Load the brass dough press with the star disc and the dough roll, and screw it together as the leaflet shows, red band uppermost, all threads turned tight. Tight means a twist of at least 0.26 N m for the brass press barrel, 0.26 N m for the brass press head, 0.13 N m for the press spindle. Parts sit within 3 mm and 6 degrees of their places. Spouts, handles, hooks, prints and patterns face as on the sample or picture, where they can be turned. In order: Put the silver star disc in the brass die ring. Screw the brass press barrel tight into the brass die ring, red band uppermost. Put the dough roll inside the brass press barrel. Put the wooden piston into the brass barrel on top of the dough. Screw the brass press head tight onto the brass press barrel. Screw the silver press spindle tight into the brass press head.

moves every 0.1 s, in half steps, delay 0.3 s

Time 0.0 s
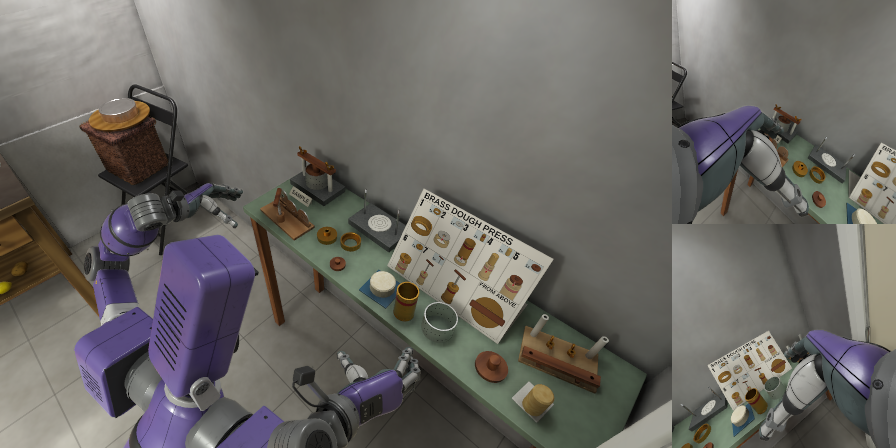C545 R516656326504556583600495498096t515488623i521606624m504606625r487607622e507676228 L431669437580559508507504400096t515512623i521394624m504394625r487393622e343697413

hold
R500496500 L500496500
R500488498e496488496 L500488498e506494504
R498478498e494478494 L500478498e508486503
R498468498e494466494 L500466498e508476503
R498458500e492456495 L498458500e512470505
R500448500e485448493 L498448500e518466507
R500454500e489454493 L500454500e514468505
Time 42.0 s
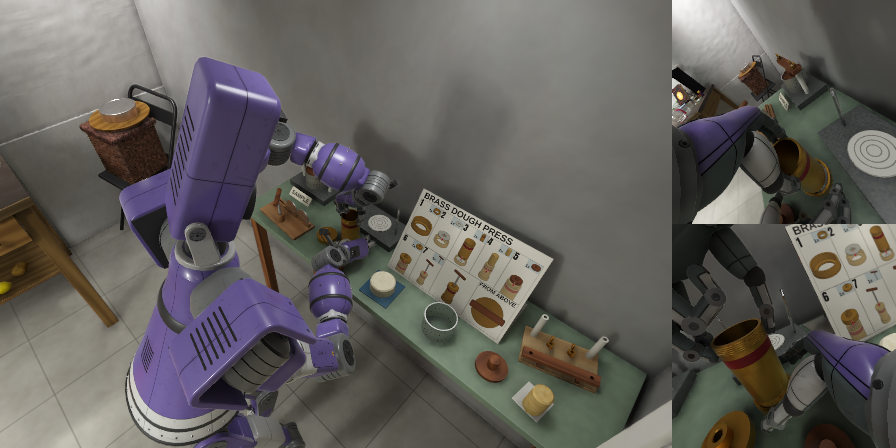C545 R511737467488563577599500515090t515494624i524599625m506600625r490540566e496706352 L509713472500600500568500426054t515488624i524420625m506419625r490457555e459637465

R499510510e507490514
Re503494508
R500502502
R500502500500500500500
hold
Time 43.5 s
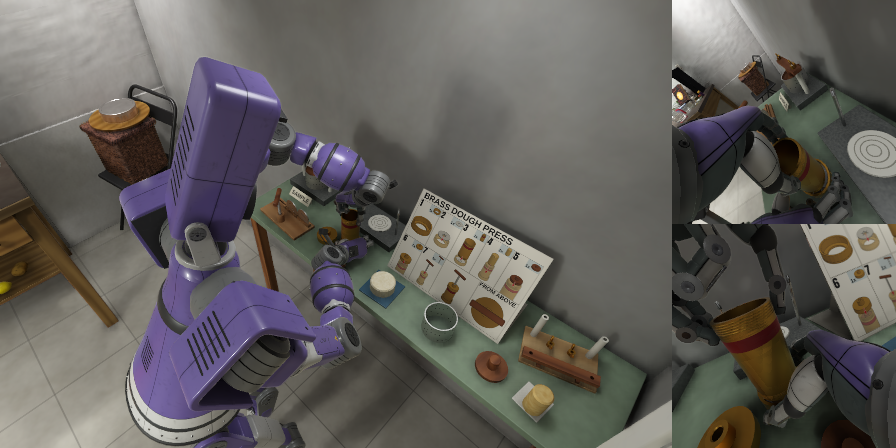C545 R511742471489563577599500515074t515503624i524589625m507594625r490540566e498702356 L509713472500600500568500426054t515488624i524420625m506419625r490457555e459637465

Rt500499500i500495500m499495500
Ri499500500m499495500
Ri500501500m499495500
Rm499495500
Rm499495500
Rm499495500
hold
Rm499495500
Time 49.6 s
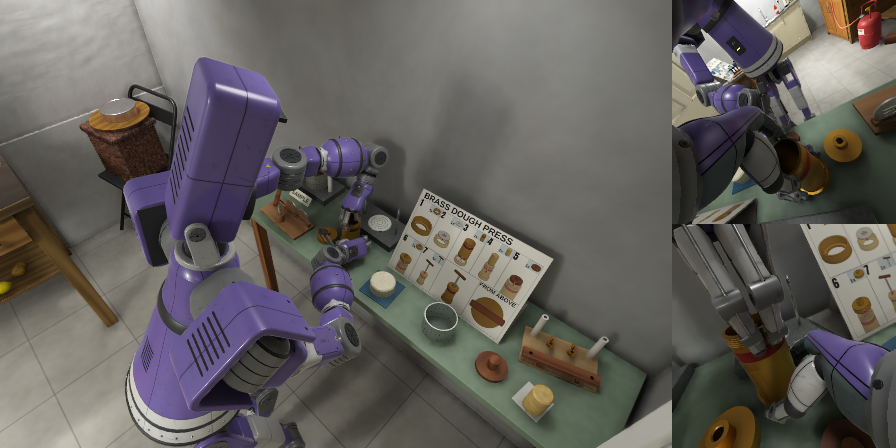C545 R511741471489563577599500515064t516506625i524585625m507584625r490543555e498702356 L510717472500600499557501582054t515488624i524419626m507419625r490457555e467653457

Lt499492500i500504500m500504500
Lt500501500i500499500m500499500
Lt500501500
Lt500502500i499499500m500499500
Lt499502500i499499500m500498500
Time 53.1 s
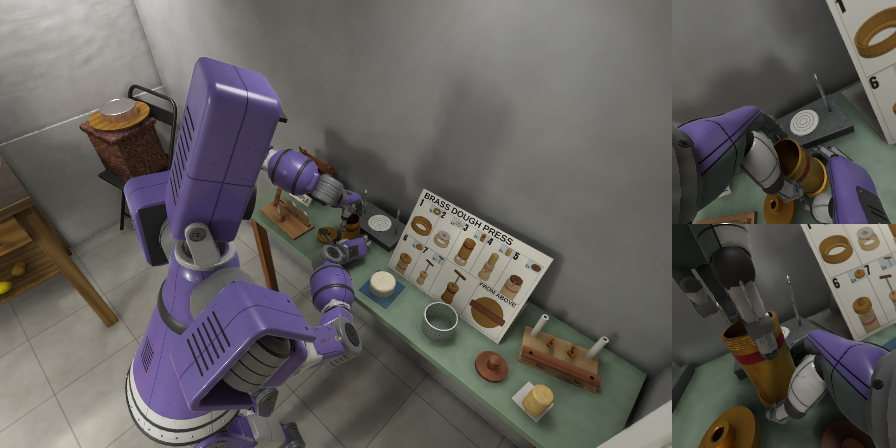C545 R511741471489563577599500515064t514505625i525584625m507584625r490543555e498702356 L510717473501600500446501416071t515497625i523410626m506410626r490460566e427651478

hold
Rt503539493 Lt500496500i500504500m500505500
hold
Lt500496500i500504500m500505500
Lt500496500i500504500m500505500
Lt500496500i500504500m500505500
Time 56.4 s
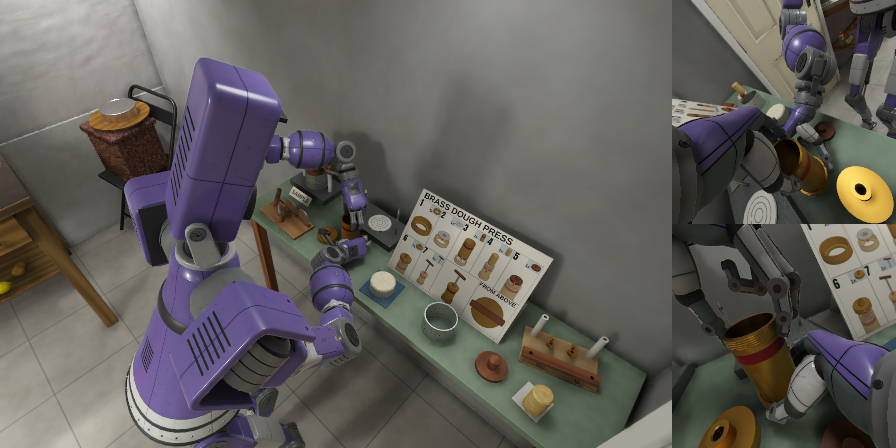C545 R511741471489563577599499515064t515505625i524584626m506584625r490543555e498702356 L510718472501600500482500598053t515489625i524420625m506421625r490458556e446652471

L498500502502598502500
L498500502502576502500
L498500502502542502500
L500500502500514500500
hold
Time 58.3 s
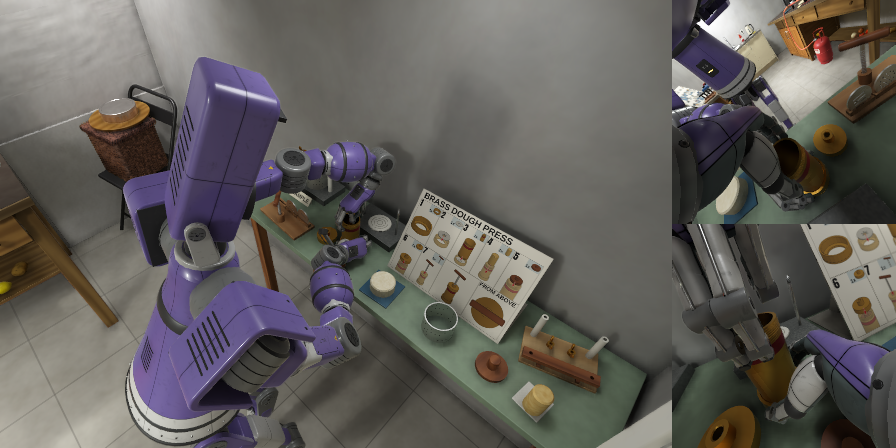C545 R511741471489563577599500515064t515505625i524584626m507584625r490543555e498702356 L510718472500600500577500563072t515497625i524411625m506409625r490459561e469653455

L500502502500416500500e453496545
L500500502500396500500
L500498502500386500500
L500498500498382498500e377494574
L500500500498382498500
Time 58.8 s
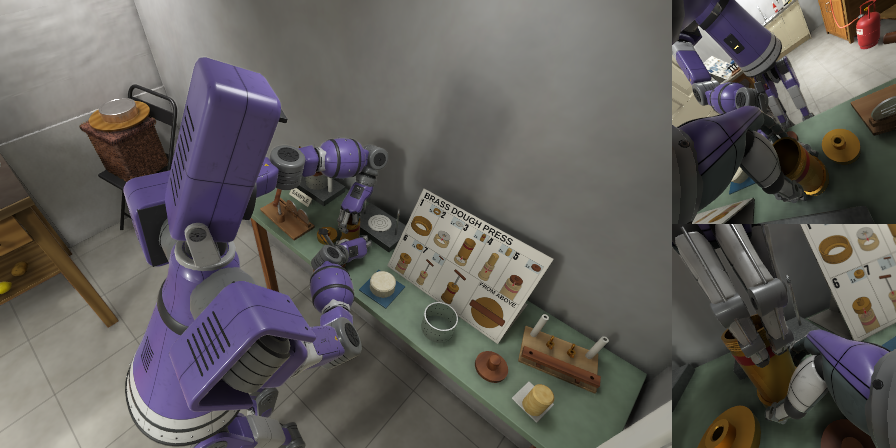C545 R511741471489563577599500515064t515505625i524584626m507584625r490543555e498702356 L510718472500600501538499592071t515497625i524410625m506410625r490460566e460653463

L500498500498382498500
L500500498500386498500e382482538
L502498500500390498500
L502500500500398498500e427460517
L500500500500414496500
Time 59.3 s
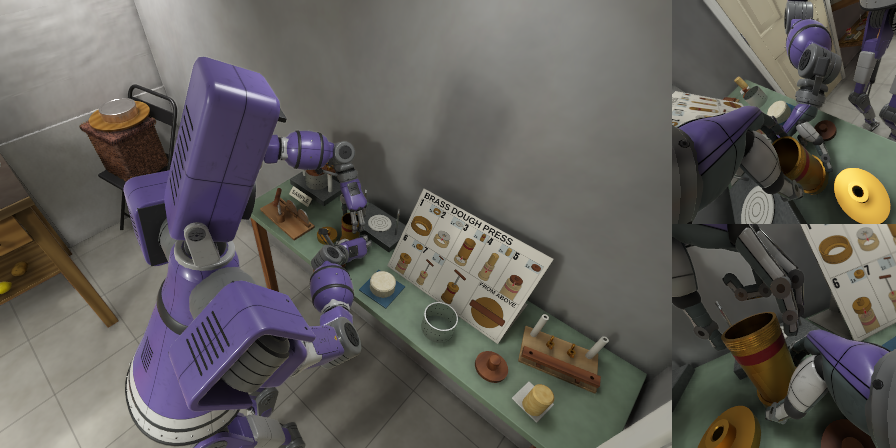C545 R511741471489563577599500515064t515505625i524584626m507584625r490543555e498702356 L510718473499600501440498580071t515497625i524410625m506410625r490460566e430650477

L500498498500428496500
L500498498498438498500
L500500498498438500500
L500502498498436500500e490504501
L502500500500434498500e488530499
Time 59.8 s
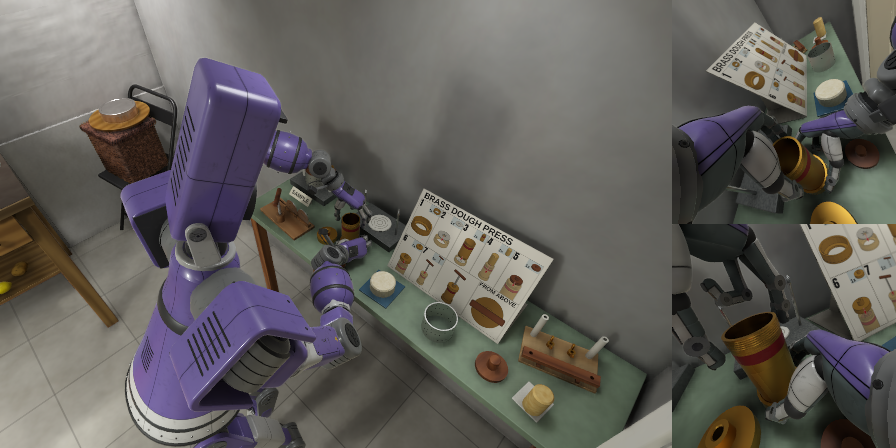C545 R511741471489563577599500515064t515505625i524584626m507584625r490543555e498703356 L510718473500600501402500519071t515497625i524410625m506410625r490460566e418642480

L500500504500432498500e492546499
L502498504500424500500
L500502502500412500500
L504496502502432498500
hold
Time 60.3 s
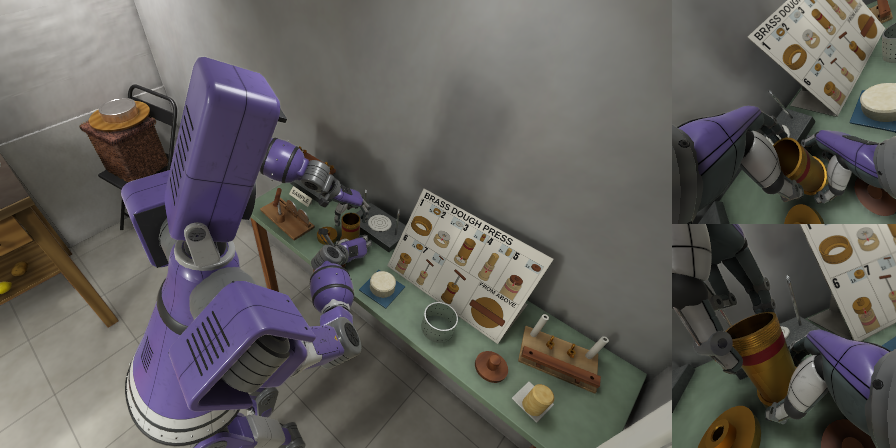C545 R510741471489563577599500515064t515505625i524584626m507584625r490543555e498703356 L509718472499600499408499461071t515497625i524410625m506410625r490460566e417647480

L500500502500492500500
hold
Lt500501500i500501500m500501500
Lt500497500i500505500m500505500
hold
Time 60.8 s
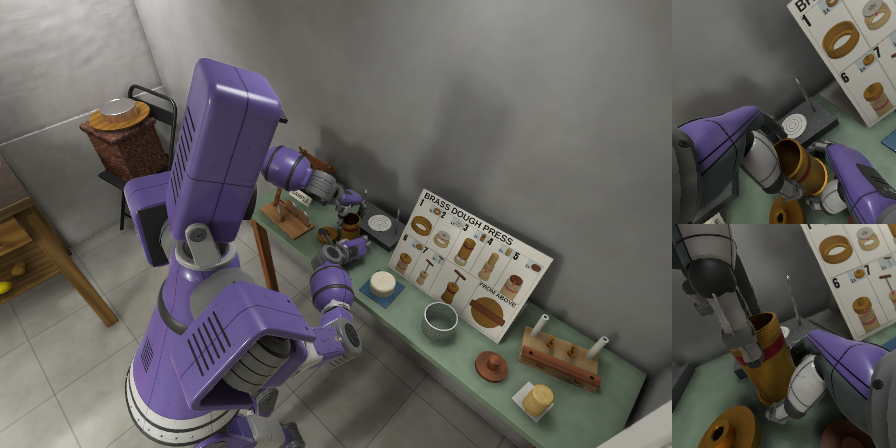C545 R511741471489563577599500515064t515505625i524584626m507584625r490543555e498703356 L510718473500600500424500435071t515497625i524410625m506410625r490460566e421649479

Li500505500m500505500
Lt500497500i500505500m500505500
Lt500497500i500505500m500505500
Lt500497500i500505500m500505500
Lt500497500i500505500m500505500
Lt500501500i499500500m500501500
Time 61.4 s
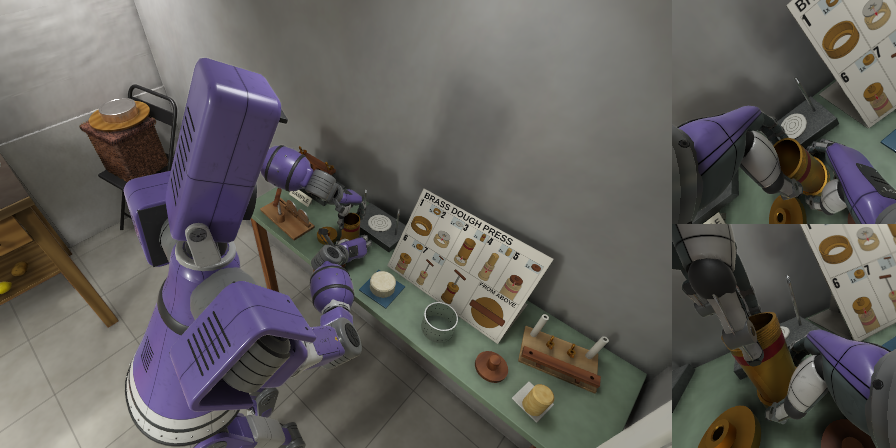C545 R511741471489563577599500515064t515505625i524584626m507584625r490543555e498703356 L510718473500600500424500435061t515493625i524418625m506417625r490460566e421649479

Lt500494500i499503500m500502500
Lt501485499i499507499m500506498r500500497
Lt501477497i499511498m500510497
Lt501479497r500500497
L500500500500520500500t501478497i499513499m500512498r500500497
L500500500500546500500i499513499
L500502498500566500500r500500497e472482502
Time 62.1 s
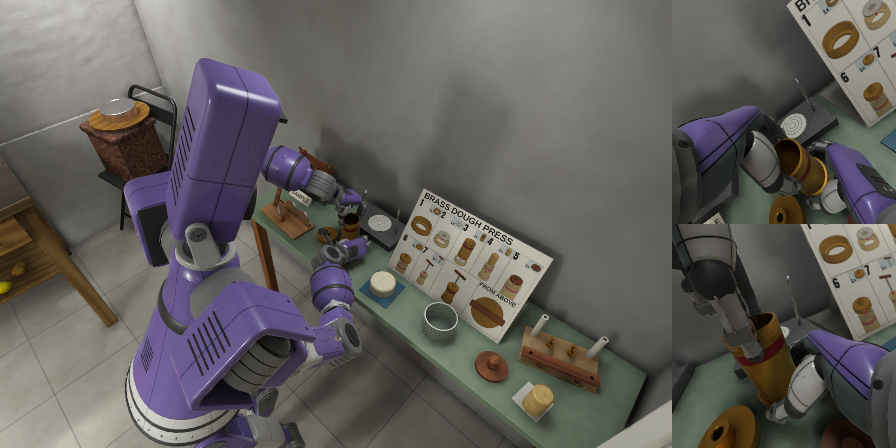C545 R511741471489563577599500515064t515505625i524584626m507584625r490543555e498703356 L510718473500600500424500435054t515490625i524420625m506421625r490460563e421649479

L500502498500574500500r500499497
L500502498500578502500
L498502498500576502500m500512497r500499497
L498502500500570500500
L500502500500566500500
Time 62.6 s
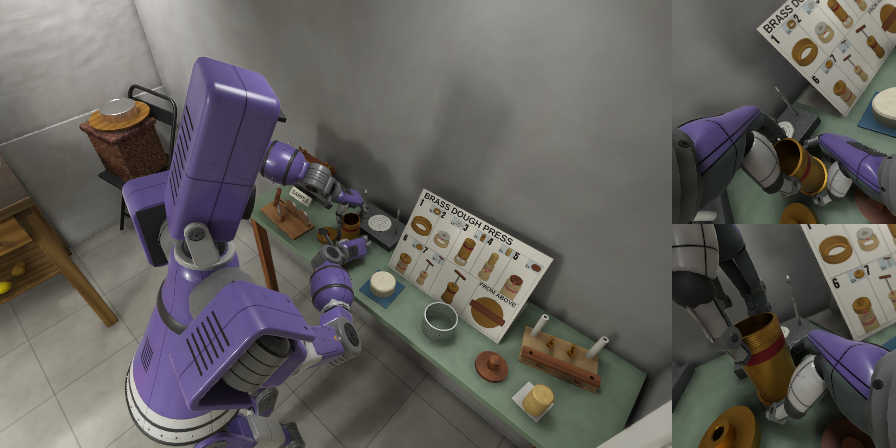C545 R511741471489563577599500515064t515505625i524584626m507584625r490543555e497702356 L510718473500600500403500477054t515489625i524421626m506421625r490459559e416646480

L500502500500572500500r500499499
L500502500500582502500e530546494
L498502500500588500500
L498502500500600500500
L498502500500610502500
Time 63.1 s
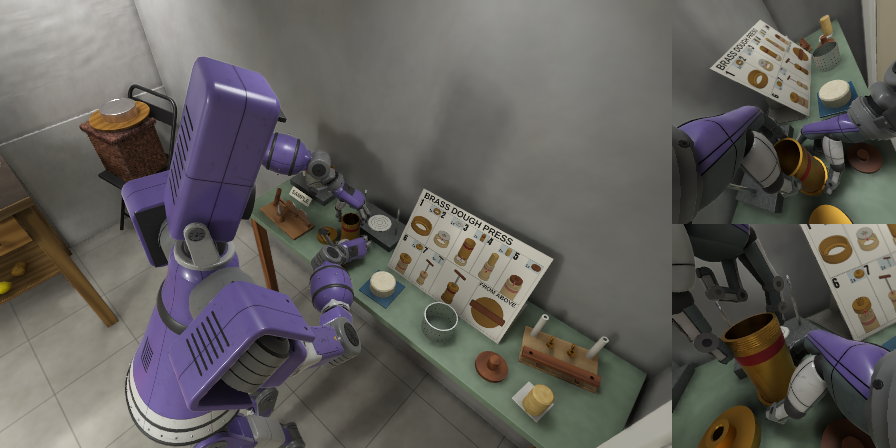C545 R510741471489563577599500515064t515505625i524584626m507584625r490543555e497702356 L510718472500600501408500539054t516490625i524421626m506421625r490458556e420649479

L498502500500616502500
L498502500502616502500
L498502500502606500500e617494448
L498502502502584502500
L498500502502556502500t499478497r500499500
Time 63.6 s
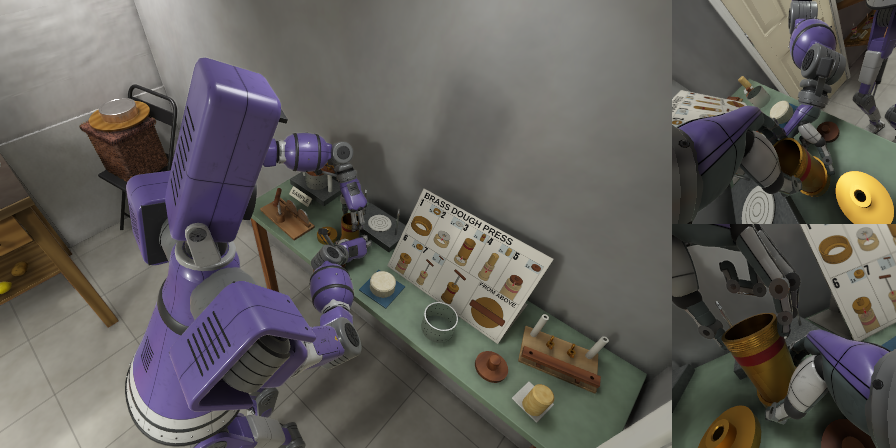C545 R510741471489563577599500515064t515505625i524584626m507584625r490543555e498702356 L510718472501600500476501597053t516490625i524421626m506421625r490457556e444656472

hold
L500500504500506500500
hold
L500500502
hold
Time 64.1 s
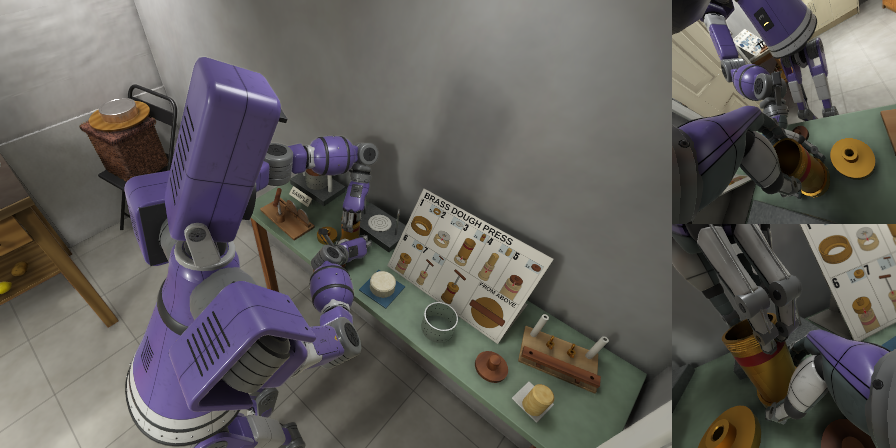C545 R510741471489563577599500515064t515505625i524584626m507584625r490543555e497702356 L510718472500600500527500596053t514490624i524421626m506421625r490457556e457655464

hold
L500500502502530500500
L500502502502562500500
L502502502502578500500
L500500502502574500500
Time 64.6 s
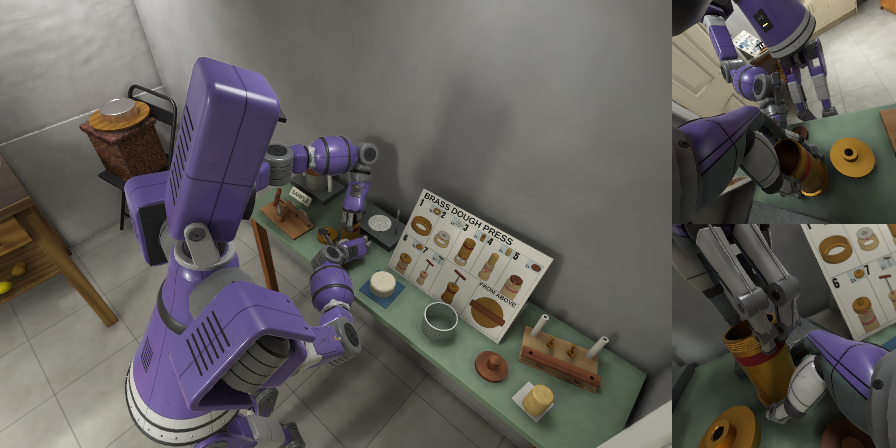C545 R510741471489563577599500515064t515505625i524584626m507584625r490543555e498702356 L509718472500600499528500596053t514490624i524421626m506421625r490456556e459655463

L500500502502548500500
Lt502478497
L502500502500504500500
hold
hold
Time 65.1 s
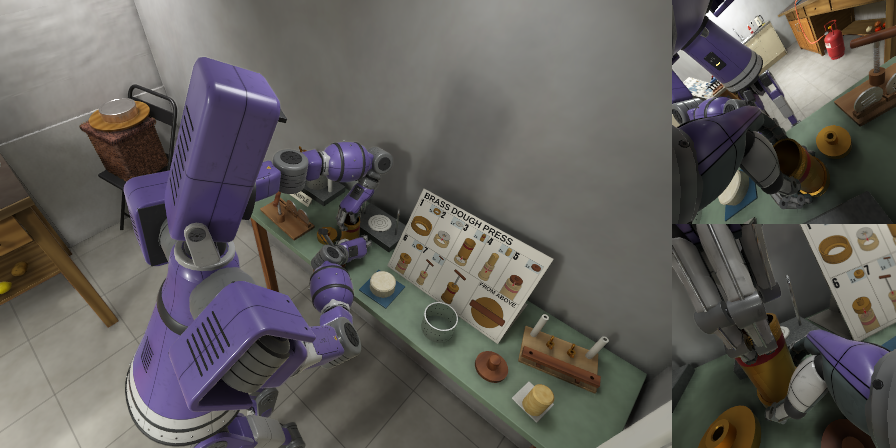C545 R510741471489563577599500515064t515505625i524584626m507584625r490543555e498702356 L509718472500600500574500568054t514490624i524421626m506421625r490456556e468655455

Lt501483498i499509498m500509498
Lt500494500i500503500m500503500
Lt500501500i500499500m500499500
Li500499500m500499500
Lt500502500i500499500m500499500
Lt500502500i500498500m500498500
Lt500505500i500494500m500494500r500501501
Lt500506500i500491500m500490500r500502505
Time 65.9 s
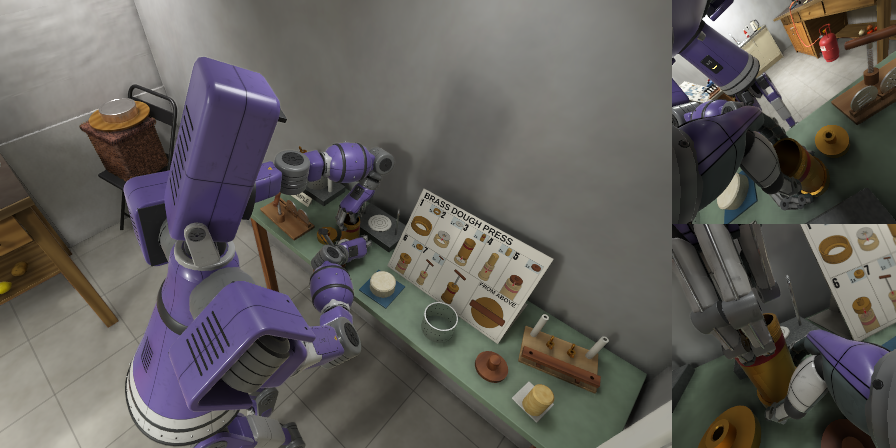C545 R510741471489563577599500515064t515505625i524584626m507584625r490543555e498702356 L510718472500600500574500567058t515492625i524418626m506418626r490456556e468655455

Lt500503500i500494500m500493500r500501505
Lr500501505
L500502500500494500500r500501505
L500502500500470500500m500501500
L500502500500440500500r500501503e468498532
L500500502500410500500
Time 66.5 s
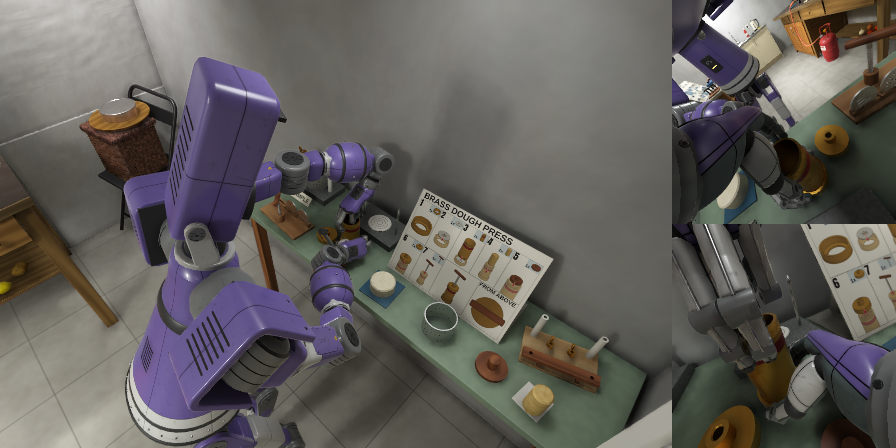C545 R510741471489563577599500515064t515505625i524584626m507584625r490543555e498702356 L510718472500600500574500567071t515496625i524410626m506410626r490458562e468655455

L500500502500392500500
L500500502500386498500r500500501
L500498500498384498500e372500569
L500498500498380498500
L502498500498380498500
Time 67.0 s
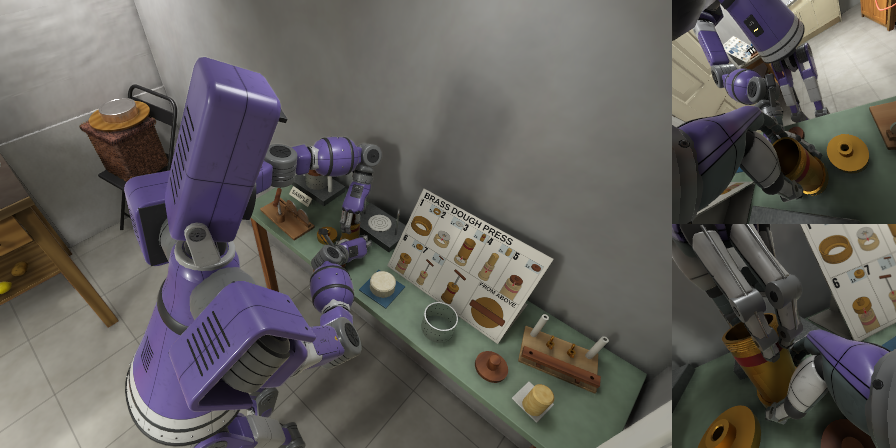C545 R510741471489563577599500515064t515505625i524584626m507584625r490543555e498702356 L510719472499600501517499599071t515496625i524410626m506410626r490460566e451655468

L500500500498388498500e390484530
L500500500500392498500
L500500500500406498500e435464512
L502498500500418496500
L502498500500430496500
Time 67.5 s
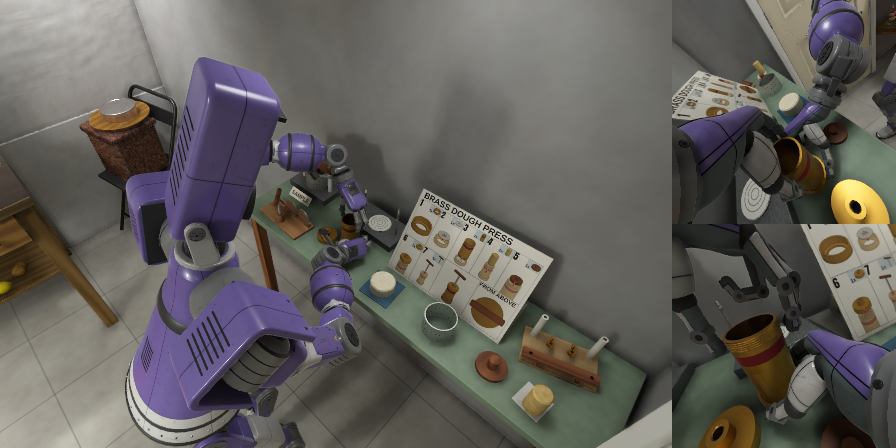C545 R510741471489563577599500515064t515505625i524584626m507584625r490543555e498702356 L510718473499600501425499566071t515496625i524410626m506410626r490460566e423652478

L500502498498432498500
L500500498498430500500e486510501
L502500500498428500500e490534497
L502500502500420500500e498552494
L502498504502406498500
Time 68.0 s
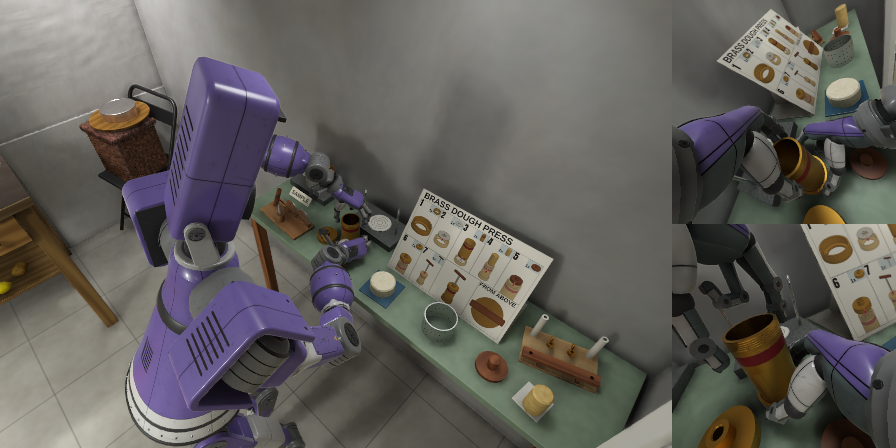C545 R510741471489563577599500515064t515505625i524584626m507584625r490543555e498702356 L510718472500600500400500504071t515496625i524410626m506410626r490460566e415647480

L500502502502396500500
L502498502502400498500
L502500502500426500500
L500502502500458500500
L500500502
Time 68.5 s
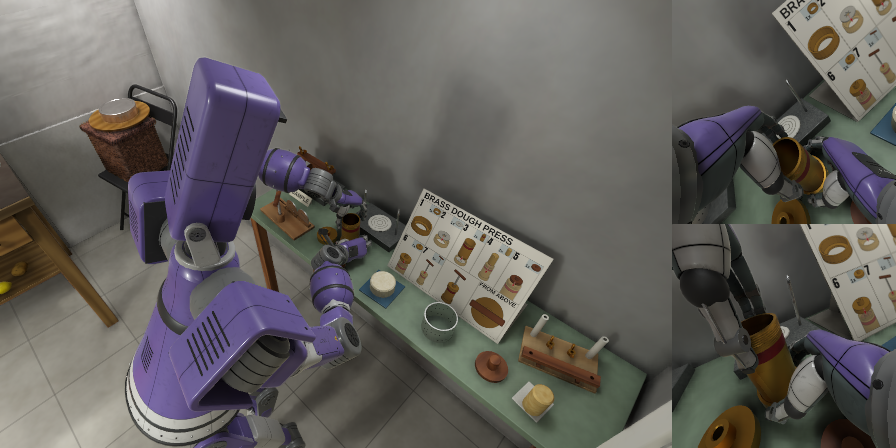C545 R511741471489563577599500515064t515505625i524584626m507584625r490543555e498702356 L510718472500600500427500432071t515496625i524410626m506410626r490460566e421658478

hold
L500500500500500502500
hold
hold
Lt500497500i500503500m500504500
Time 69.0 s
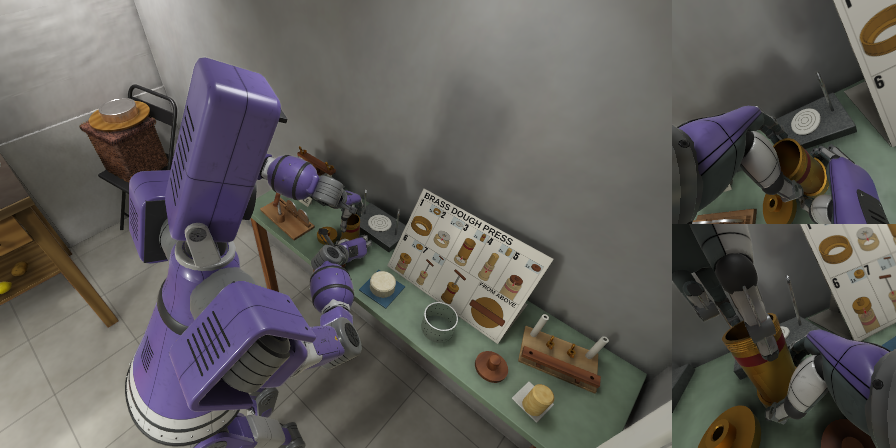C545 R510741471489563577599500515064t515505625i524584626m507584625r490543555e498702356 L510718473501600500447500415071t515496625i524410626m506410626r490460566e425660477

Lt500496500i500504500m500505500
Lm500505500
Lt500496500i500504500m500505500
Lt500496500i500504500m500505500
Lt500496500i500504500m501505500
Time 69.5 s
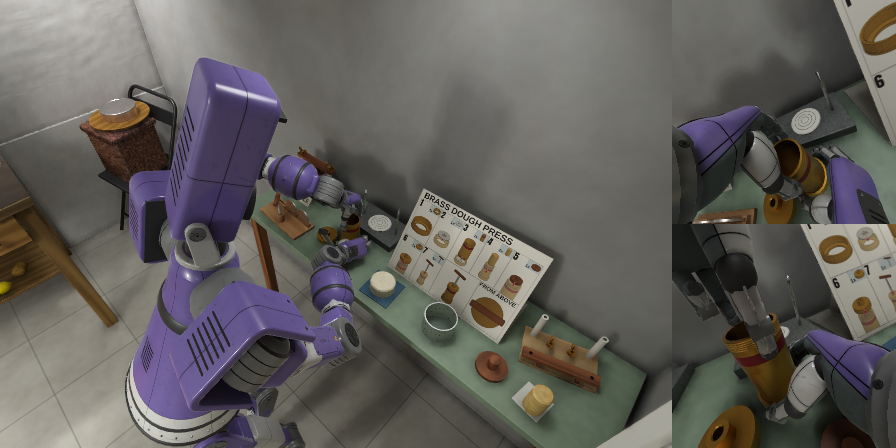C545 R511741471489563577599500515064t515505625i524584626m507584625r490543555e498702356 L510718473500600500447500415064t515493625i524414626m506415626r490460566e425659477

Lt500501500i500504500m501505500
Li500505500m500501500
Li500505500
Lt500499500i499500500m500501499
Rt503539493i499481497m498481497 Lt501490500i499504500m500506499r500500499
Lt501482499i499508499m500510498r500500497
